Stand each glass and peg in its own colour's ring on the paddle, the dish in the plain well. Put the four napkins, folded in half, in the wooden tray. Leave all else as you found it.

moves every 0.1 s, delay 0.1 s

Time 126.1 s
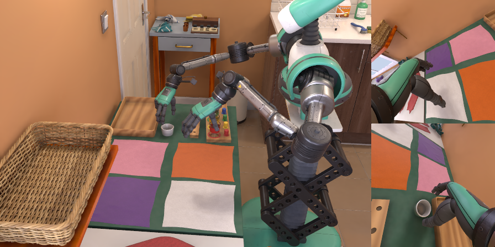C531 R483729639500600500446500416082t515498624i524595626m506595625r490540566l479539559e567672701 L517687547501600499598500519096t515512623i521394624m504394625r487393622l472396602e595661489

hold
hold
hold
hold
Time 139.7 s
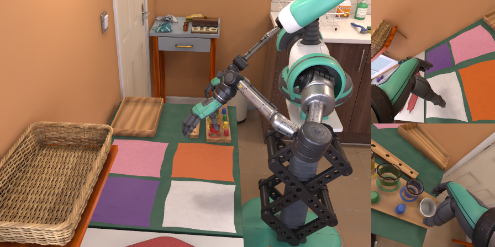C531 R544732698500600500400500509075t515502624i524591625m507592625r490541566l479539559e632647741 L517687547500600499598500519096t515512623i521394624m504394625r487393622l472396602e595661489

R493469496
R489470495
R488475494
R489482494
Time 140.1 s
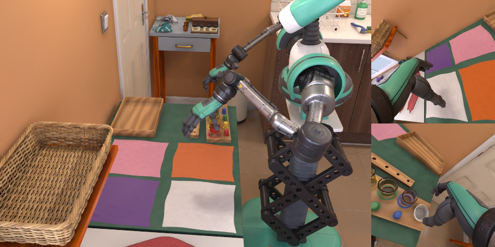C531 R541719697500600500400500509075t515502624i524591625m507592625r490541566l479539559e633645741 L517687547500600499598500519096t515512623i521394624m504394625r487393622l472396602e595661489

R492490496
hold
hold
R500499501
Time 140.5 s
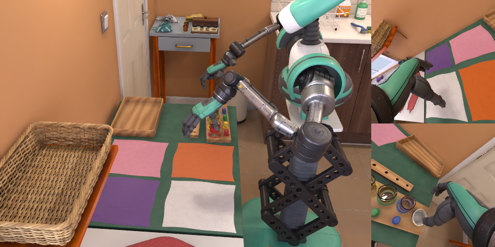C531 R538716695500600500400500509075t515502624i524591625m507592625r490541566l479539559e631646741 L517687547500600499598500519096t515512623i521394624m504394625r487393622l472396602e595661489

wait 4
Li501500500r500511501l500502501
Li502500500m501500500r500542494l502524507
Li502500500m502500500r502563467l506554496
Lr503551448l507561468
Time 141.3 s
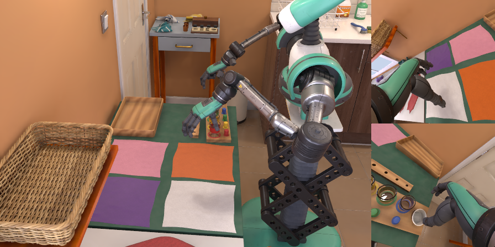C531 R538716695500600500400500509075t515502624i524591625m507592625r490541566l479539559e631646741 L517687547500600499598500519096t515512623i522395624m504394625r487422620l473411608e595661489

Ll504538454
Ll502511463
Ll500500484
Rt500501500 Li501502501r500499495l501499495
